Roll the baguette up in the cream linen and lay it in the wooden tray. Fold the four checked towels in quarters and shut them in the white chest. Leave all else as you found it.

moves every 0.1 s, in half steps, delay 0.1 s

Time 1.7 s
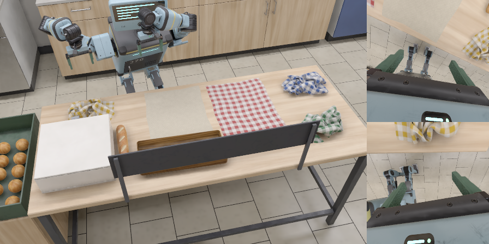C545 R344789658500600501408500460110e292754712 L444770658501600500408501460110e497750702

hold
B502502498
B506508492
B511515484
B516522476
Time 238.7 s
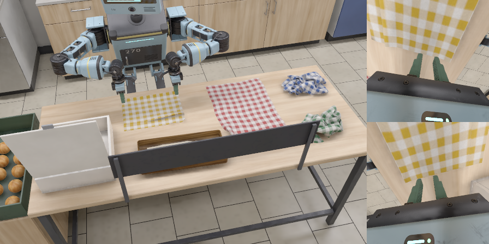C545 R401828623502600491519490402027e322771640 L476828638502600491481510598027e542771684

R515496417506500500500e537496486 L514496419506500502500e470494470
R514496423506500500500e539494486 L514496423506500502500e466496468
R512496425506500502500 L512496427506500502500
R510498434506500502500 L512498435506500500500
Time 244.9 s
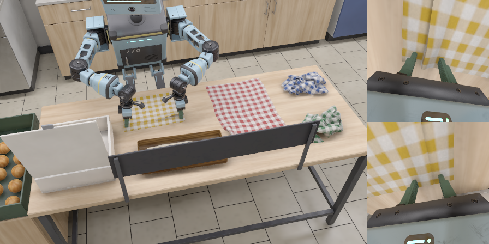C545 R407843595483598497519500402046e348777633 L480843609500600500481500598044e527779671

R496502498500500500490 L502502500500500500490
R496502498500500500490 L504502500500500500493
hold
hold
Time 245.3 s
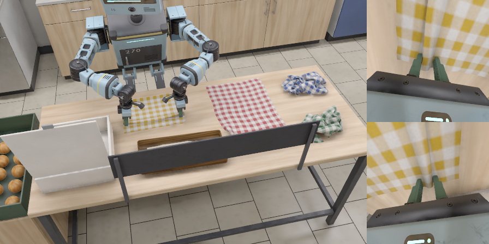C545 R406843595483599497519500402026e348777633 L481843609500600500481500598028e528779671

R498502498500500500493 L502502498500500500493
hold
R496504498 L502502500
hold
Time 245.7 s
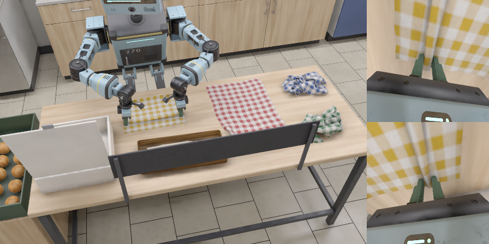C545 R406843595483599497519500402020e347777633 L481843609500600500481500598021e528779671

R498502500498500502493 L502502500500500500492
R496502500 L502502498
R496504500500500500493 L504502498500500500493
R496504498500500500493 L504500500500500498493
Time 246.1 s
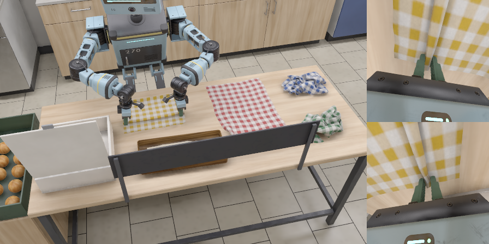C545 R406843595483598496519500402015e347777633 L481843609500600500481500598015e528779671

R496504498500500500494 L504502500500500498494
R494504498500500502494 L502502500500500500494
L502500500500500500494
hold
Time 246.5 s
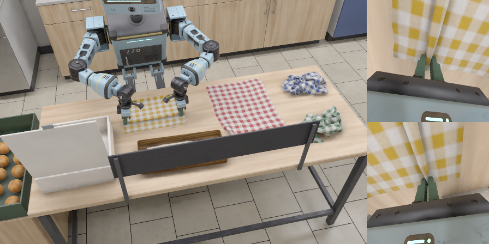C545 R406843595484599496519500402005e347777633 L482843609500600500481500598013e528779671

R498504500
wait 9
R498502500
R498500500 L500500500
R498498500 L500496500
R496496502 L500494500
R498492502 L500494502
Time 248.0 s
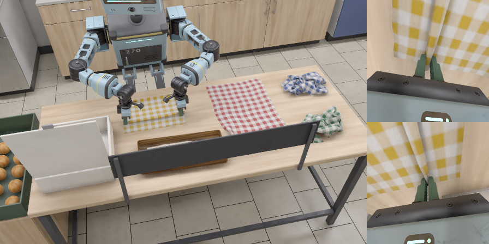C545 R406843595483598496519500402005e347777633 L482843609500600500481500598012e528779672

R498492502 L500492502
R500490502 L502490502
R498488502 L500488504
R498484506 L500484506
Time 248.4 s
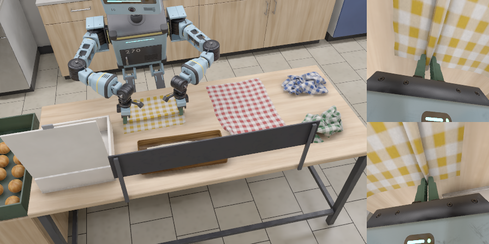C545 R405841595483598496519500402005e346776633 L482841610500600500481500598012e529778672

R495478510 L497476510
R495468516 L497468516
R497462520 L497464520
R497458522 L497458522
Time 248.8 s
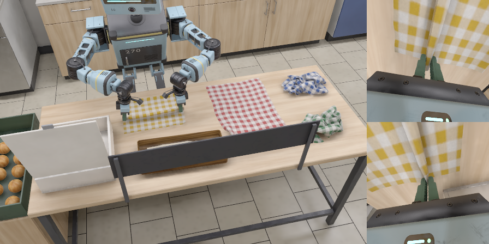C545 R405836597483598496519500402005e344773634 L481836612500600500481500598012e530776673

R495456522e488472503 L497456524
R495450526502500500500e486466505 L495450526
R494446530 L494444528
R492438532 L494436532e511464513
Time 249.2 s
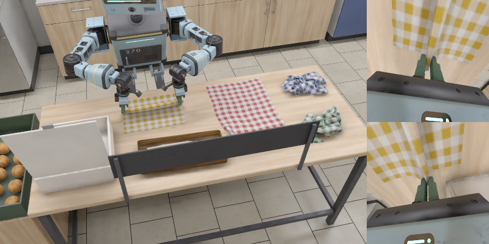C545 R404826602483598496519500402005e341768634 L480826617500600500481500598012e533771675

R492434534 L492432534e509460513
R494432534 L494432532
R494438530 L494440530
R495454522 L495456524
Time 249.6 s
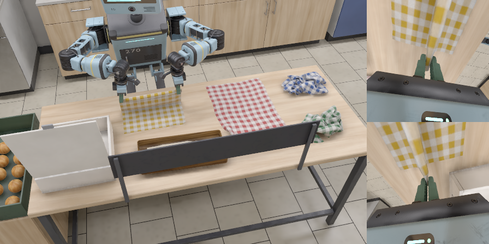C545 R403812609483598496519500402005e338761636 L479812624500600499481501598012e535763678

R497470514 L497470514
R500486508 L500486506
R500496502
L500500500
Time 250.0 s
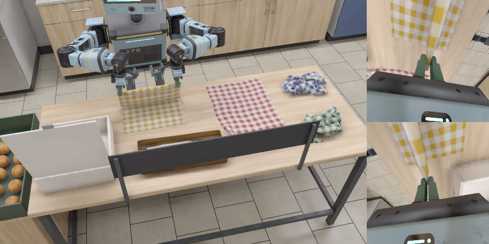C545 R402804613483598497519500402005e337757637 L478804627500600500481500598012e536760679

hold
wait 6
R500508496502500500500 L502508496502500500500
R503518490504500500500 L503518490504500500500
R503530480506500500500 L503530480506500502500
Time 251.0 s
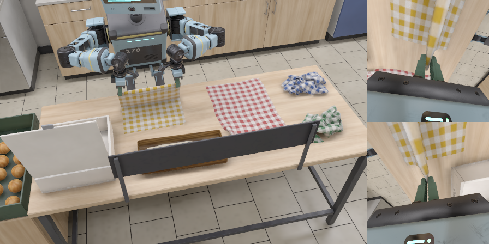C545 R402805612483598497519501402005e337758637 L478805627500600500481500598012e536761679

R503540474506500502500 L505540474506500502500
R506548470506500502500 L508548470506500500500
R506550466504500500500 L508550468506500500500
R506550466504500500500 L508550468506500500500e481516483
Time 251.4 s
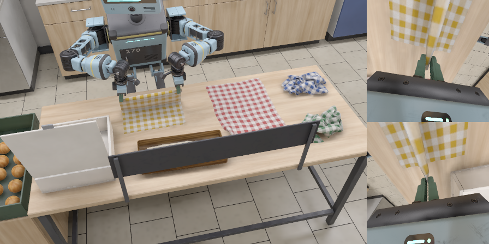C545 R403813607482598502519505402005e340763635 L479813622499600505481495598012e533765676

R506544470506500500500 L506544470504500500500e483516485
R504536472506500502500e524514495 L506536472504500500500e483520485
R503532474504500502500e522510495 L505532476504500502500e483516487
R505526476504500500500e520512497 L505528476504500502500
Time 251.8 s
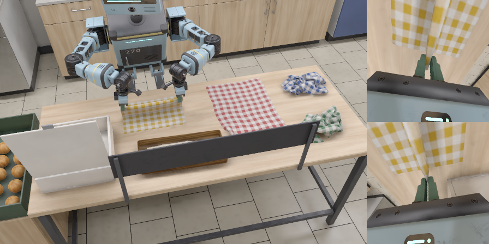C545 R404823601481598507519510402005e345768634 L480823615498600510481490598012e529770672

R503530476504500500500e524516495 L505528476506500500500
R503528476504500502500 L505528476506500500500
R503526474506500502500 L505526476504500500500
R503524476 L505524478504500500500
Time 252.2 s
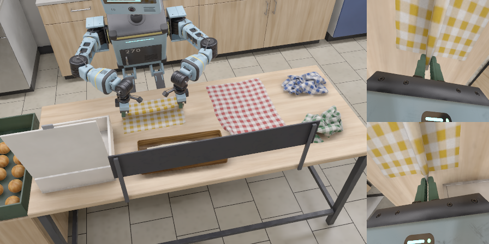C545 R405829596481598510519514403005e351771633 L481829610497599514481486597012e524773669

R503522476504500500500 L507522476506500500500
R503522474504500500500 L505522474
R506522470504500502500 L506522470504500500500
R506522470 L508522470
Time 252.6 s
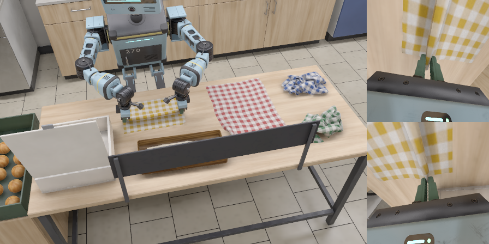C545 R406834590480597514519518403005e358774633 L482835605497598518481482597012e518776666

R506520470502500500500 L508520472502500500500
R503514476502500500500 L505514476502500500500
R501510484 L503510484
R500506492 L502506492
